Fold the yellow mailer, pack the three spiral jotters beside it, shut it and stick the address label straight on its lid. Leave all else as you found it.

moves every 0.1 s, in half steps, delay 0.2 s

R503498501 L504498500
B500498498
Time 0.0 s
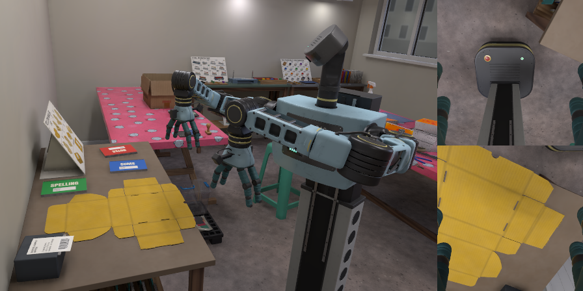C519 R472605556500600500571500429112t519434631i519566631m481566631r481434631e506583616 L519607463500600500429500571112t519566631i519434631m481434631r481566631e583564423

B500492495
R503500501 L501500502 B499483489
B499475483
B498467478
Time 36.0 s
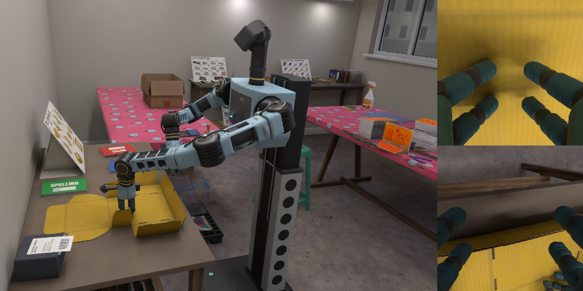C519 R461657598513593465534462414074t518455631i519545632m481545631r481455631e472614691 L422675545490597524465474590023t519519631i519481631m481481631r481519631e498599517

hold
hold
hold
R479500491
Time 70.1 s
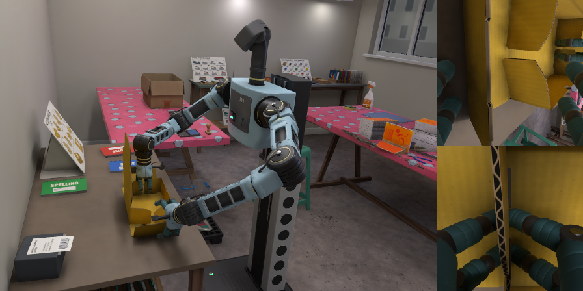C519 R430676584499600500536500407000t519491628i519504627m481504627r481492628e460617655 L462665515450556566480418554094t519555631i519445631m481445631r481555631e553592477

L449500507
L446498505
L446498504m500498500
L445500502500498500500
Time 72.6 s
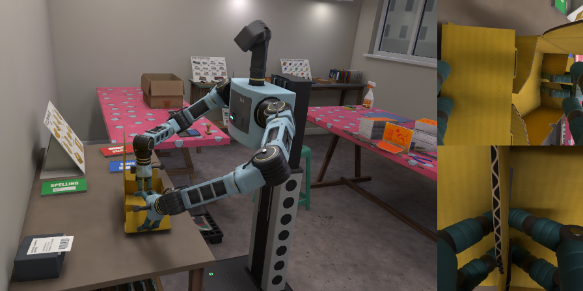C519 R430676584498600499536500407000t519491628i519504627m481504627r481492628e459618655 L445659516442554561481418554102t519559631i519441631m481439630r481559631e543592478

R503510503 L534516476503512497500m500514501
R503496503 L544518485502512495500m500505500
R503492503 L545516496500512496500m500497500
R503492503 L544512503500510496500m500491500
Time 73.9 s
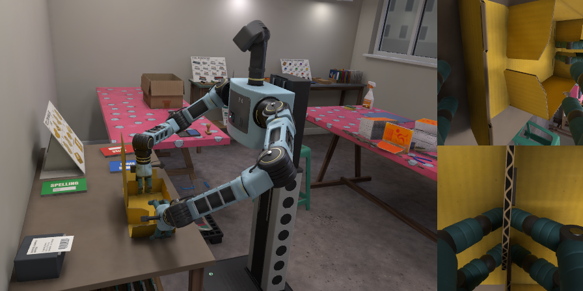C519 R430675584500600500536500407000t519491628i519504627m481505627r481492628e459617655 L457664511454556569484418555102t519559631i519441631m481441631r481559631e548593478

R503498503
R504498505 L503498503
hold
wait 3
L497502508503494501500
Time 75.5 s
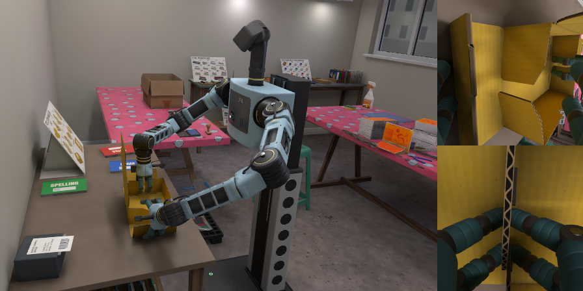C519 R430675585500600500536500407000t519491628i519504627m481505627r481492628e459617656 L449665513451554568482417553102t519559631i519441631m481442631r481559631e542595479

L466486507500496504500
L481478512500492506500
L492468518499488509500
Rr500532476 L497466520499486509500m500504501
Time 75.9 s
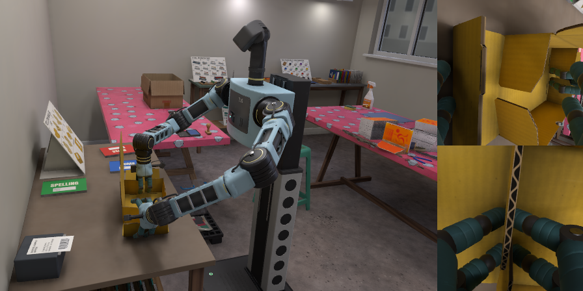C519 R430675585500600500536500407000t519491628i519504627m481504627r481492629e459617656 L441664513450554568481417553102t519559631i519441631m481439630r481559631e535596481

L500474517m500506502
L501486513m500508503
L499494509501498504500m500509503
Lm500511503
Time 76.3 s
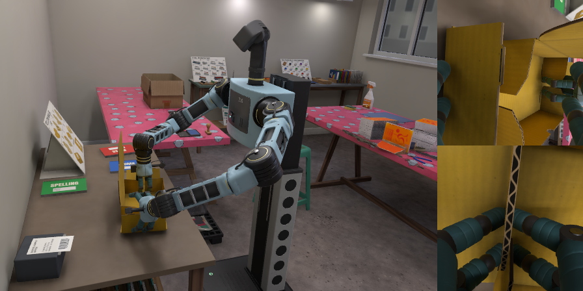C519 R430675585500600500535500406000t519491628i519504627m481504627r481492629e459617656 L440659515444553564481417553102t519559631i519441631m481435629r481559631e539594480

Lm500512503
Lm500513503
Lm500513503
Lm500513503
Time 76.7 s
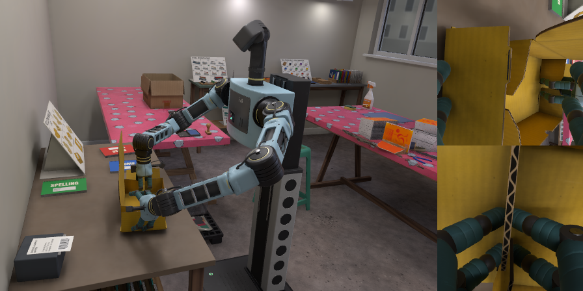C519 R430675585500600500535500406000t519491628i519504627m481504627r481492629e459617656 L440659516443553563482417553102t519559631i519441631m481436630r481559631e539594479

hold
Lm500512503
hold
Lm500512503
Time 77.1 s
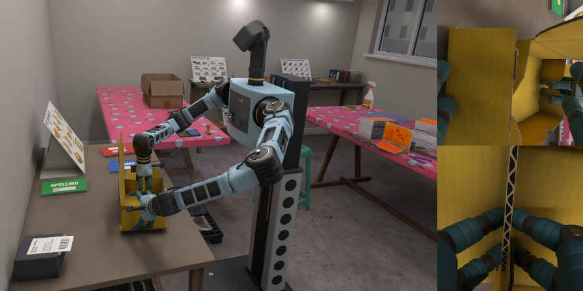C519 R430675585500600500535500406000t519491628i519504627m481504627r481491629e459617656 L440659516443553563482417553102t519559631i519441631m481440630r481559631e539594479

L501494508
L501486513
L498478518
L498472522m500510503
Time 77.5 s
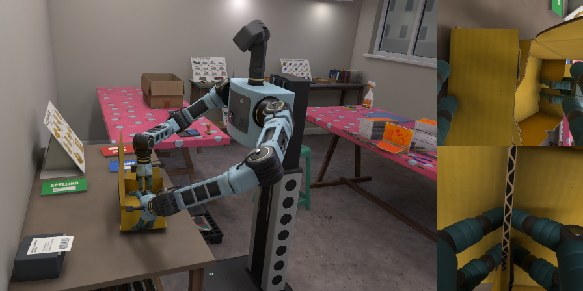C519 R430675585500600500535500406000t519491628i519504627m481504627r481491629e459617656 L440658516443553563482417553102t519559631i519441631m481441631r481559631e539594479

L497470525
Rt499520489i501472480m501471478r501534475 L495470527
L495474527m500513503
L495480527
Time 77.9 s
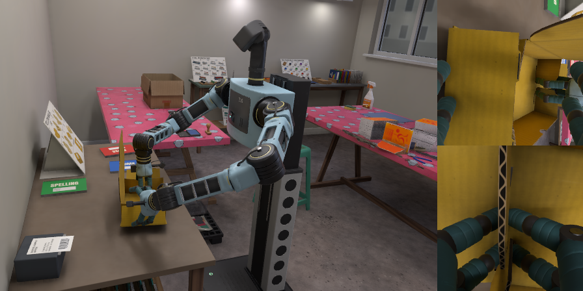C519 R430675585500600500535500406000t519491628i519504627m481504627r481491629e459617656 L440655518443553563482417553102t519559631i519441631m481439631r481559631e540592479

Lm500517504
Lm500519504
Lm500521505
L499496513m500522505
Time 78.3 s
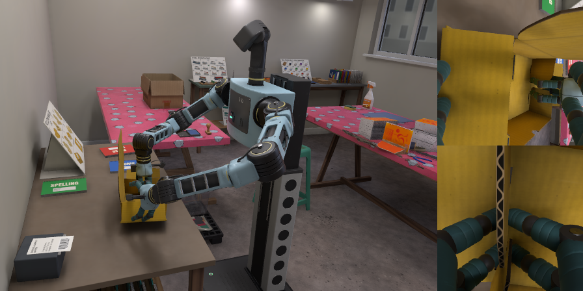C519 R430675585500600501535500406000t519491628i519504627m481503627r481491629e459617656 L439651520443553562482418554102t519559631i519441631m481435629r481559631e540590478

Lm500523505
Ri501473480m501472478r501535474 Lm500524504
Lm500525504
Lm500526504
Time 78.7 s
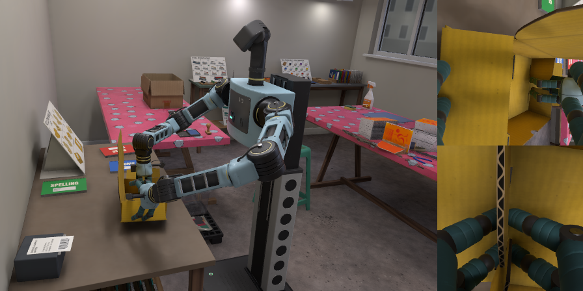C519 R430675585500600501535501406000t519491628i519504627m481503627r481490629e459617656 L439651520443554562482418554102t519559631i519441631m481435630r481559631e540589478

Lm500522503
hold
Lm500505501
Lm500499501
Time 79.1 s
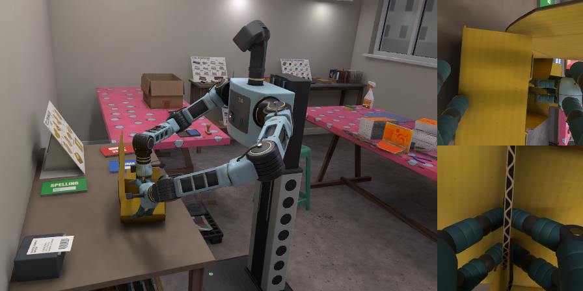C519 R430675585500600501535500406000t519491628i519504627m481504627r481491629e459617656 L439651521443553563482417553102t519559631i519441631m481454633r481559631e540589478

Lm500494500
Lm500491500
Lm500488499
Lm500487498
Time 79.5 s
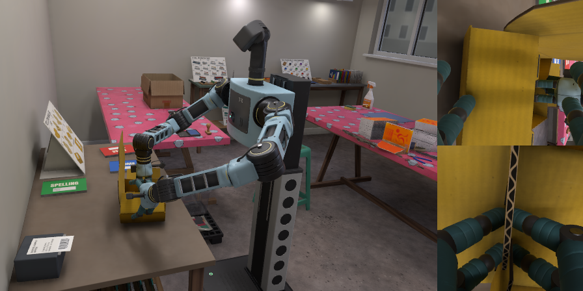C519 R430675585500600500535500406000t519491628i519504627m481504627r481491629e459617656 L439650521443552563482417553102t519559631i519441631m481458634r481559631e540590478

Lm500487498
Lm500488498
Lm500491498
hold
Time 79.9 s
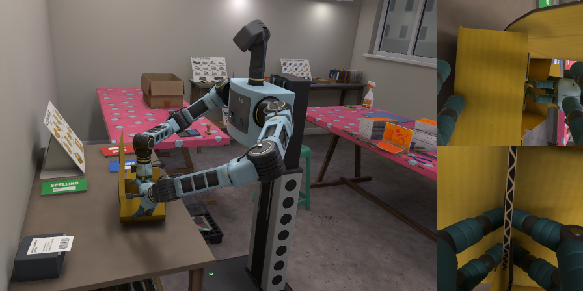C519 R430675585500600500535500406000t519491628i519504627m481504627r481491629e459617656 L439650521443553563482417553102t519559631i519441631m481446632r481559631e540589478

hold
Lm500502500
Ri501473480m501471477r501535473 Lm500504501
L502498510m500505502
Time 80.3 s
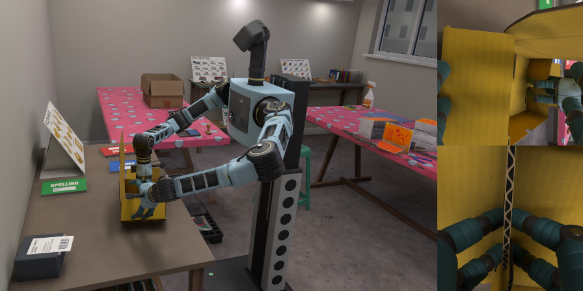C519 R430675585500600500535500406000t519491628i519504627m481504627r481491629e459617656 L439650521443553563482417553102t519559631i519441631m481435629r481559631e540590478

Rt499519490i501473481m501471478r501534474 L498492518m500506502
Ri501473481m501471478r501534474 L497486527m500507503
Ri501473481m501471477r501535474 L495482536m500509503
Ri501473480m501471477r501535473 L494482541m500510503
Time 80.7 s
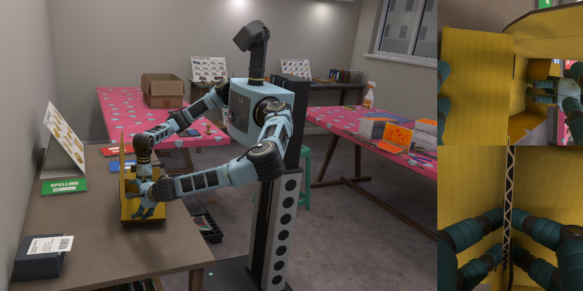C519 R430675585500600500535500406000t519491628i519504627m481504627r481491629e459617656 L439650522443553563482417553102t519559631i519441631m481435629r481559631e540589478

L492486541m500511503
L492490541m500511503
L493494539m500509503
L492496531
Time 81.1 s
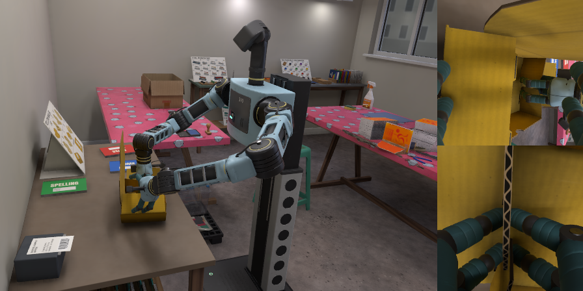C519 R430675585500600501535501406000t519491628i519504628m481504628r481491629e459617656 L438646526443553562482418554102t519559631i519441631m481439630r481559631e538587478

Lm500500501
L501500504503502501500m500497500
L506500487m500494499
L509500469502506499500m500493499
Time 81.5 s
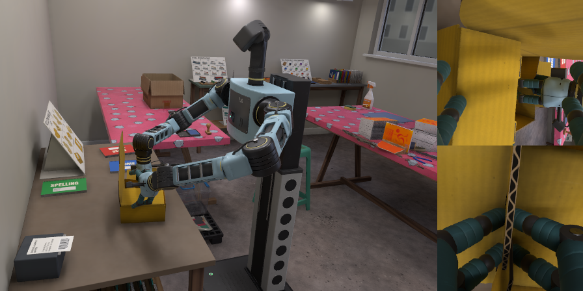C519 R430675585500600500535500406000t519491628i519504628m481504628r481491629e459617656 L436646531443553563482417553102t519559631i519441631m481449633r481559631e536587479

L514502447502510499500m500492498e510504498
L516512436502512499500m500492498
L517522432500512500500m500494498
L516536436499512498500
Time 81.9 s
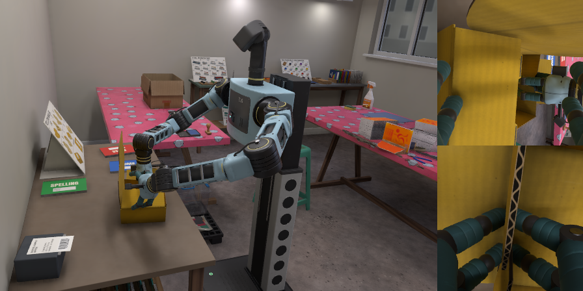C519 R430675585500600500535500406000t519491628i519504628m481504628r481491629e459617656 L438646527445553565483417553102t519559631i519441631m481444632r481559631e538587478

Ri501473481m501471477r501534474 L517550442499512498500m500500499
L513558455499512498500m500502500
L508556469499510498500
L504550483499508498500
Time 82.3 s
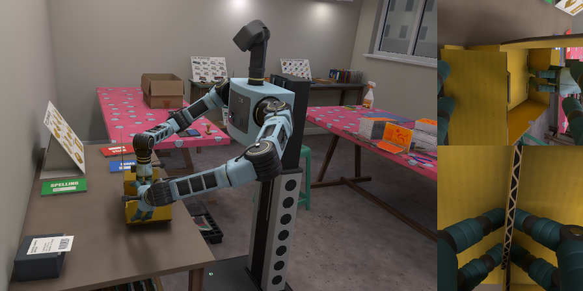C519 R430675585500600500536500407000t519491628i519504628m481504628r481491629e459617656 L440651515451553569486417554102t519559631i519441631m481439631r481559631e538590479

L504540494499506498500
L504528500
L503514501
hold
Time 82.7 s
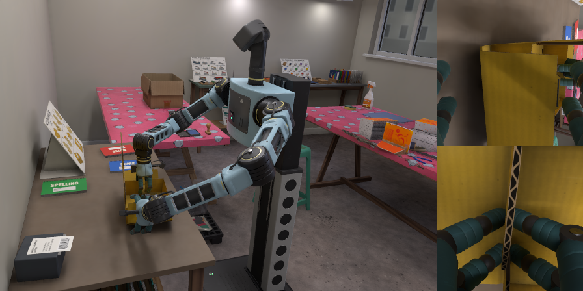C519 R430675585500600500536500407000t519491628i519504628m481504628r481491629e459617656 L441660511455553572488417554102t519559631i519441631m481441631r481559631e534595482

Ri501473480m501471476r501534473
hold
hold
L499494515500494500500
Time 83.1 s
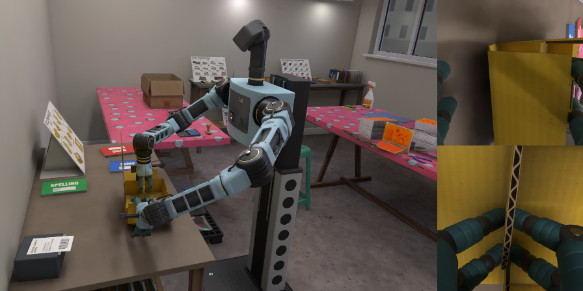C519 R430675585500600500536500407000t519491628i519504628m481504628r481491629e459617656 L441662511456553572488417554102t519559631i519441631m481441631r481559631e533596483

L498490529502486499500
L499482537501480502500
L501476536499478509500
L500472534499478513500
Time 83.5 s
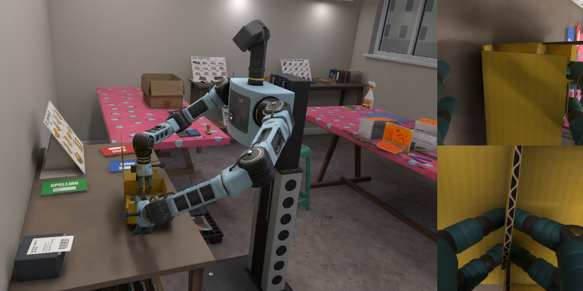C519 R430675585500600500536500407000t519491628i519504628m481504628r481491628e459617656 L441661514453553570485417554102t519559631i519441631m481441631r481559631e534596482

L499470532497478514500
L498472533499480513500
L496474534498482511500
R501500504499504503500 L494478534498484511500
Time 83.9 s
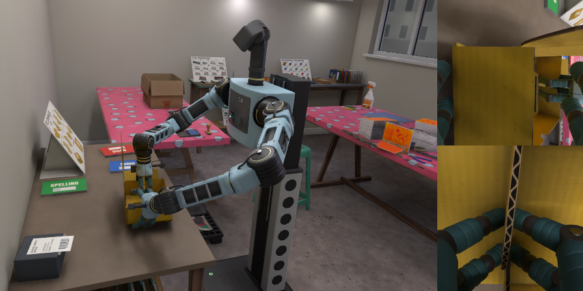C519 R430675585500600500536500407000t519491628i519504628m481504628r481491628e459617656 L440657519440551562484417553102t519559631i519441631m481441631r481559631e540594479

R501500504498508505500 L495480532497486510500m500501501
R501502504497510508500 L497484531499488509500
R503502503497510508500 L498486529498490507500m500502501
R503500501498508505500 L497490525m500503501
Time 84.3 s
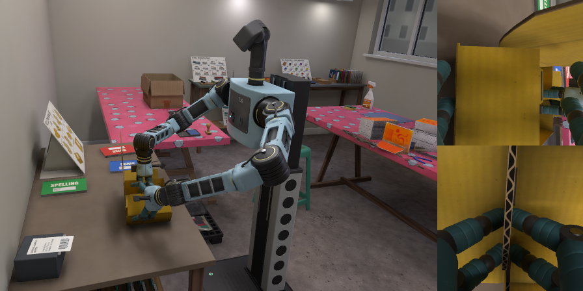C519 R430675585498600500533500406000t519491628i519504628m481504628r481492628e460617656 L439653524432548555484416553102t519559631i519441631m481439630r481559631e543593478

L496492523
L495494521m500504501
L496496519t500499500i500501500m500503501
R501500502 L498500511t500493502i500509502m500510503r500492502
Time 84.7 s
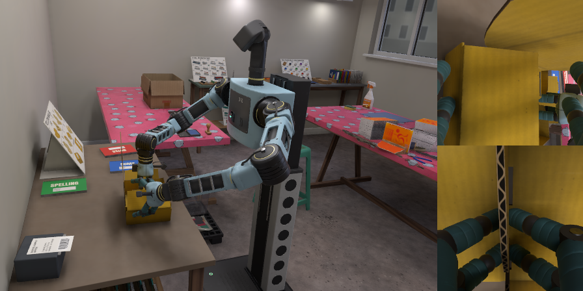C519 R430675585496600499529500404000t518491628i519504628m481504628r481492628e460618657 L438652527429547553484416553102t519559631i519441631m481439631r481559631e543592478

L500502506m500510503r500491502
L503504501t500494501i500508502m500510502r500491502
L502506499t500497500i500505501
L503506497t500498500i500503500m500506500r500497500
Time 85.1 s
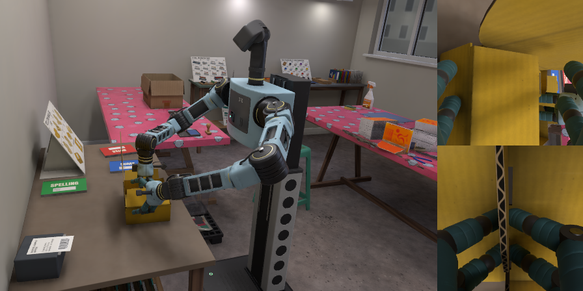C519 R430675585496600499529500404000t518491628i519504628m481504628r481492628e460618657 L438652529429547553484416553090t519553632i519447633m481445633r481553633e542592478

L502506499t500498500i500503500m500505500r500497500
L501504497t500498500i500503499m500505500r500497499
L502506499t500497499r500497499
L504506499i500503499m500505500
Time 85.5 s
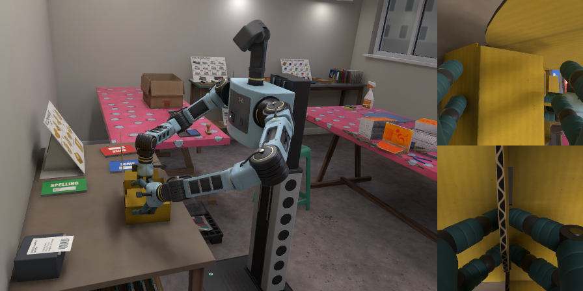C519 R430675585496600499529500404000t518491628i519504628m481504628r481492628e460618657 L438653528429547553484416553083t519550632i519451633m481450633r481548633e542593478

L504506499t500497500i500503500m500505500r500497500
Ri501473481m501470475r501534474 L503504497t500496500i500505500m500507500r500496500
L502506499498498501500t500495500r500495500
L500506504488500496500i500504499m500506499r500496499
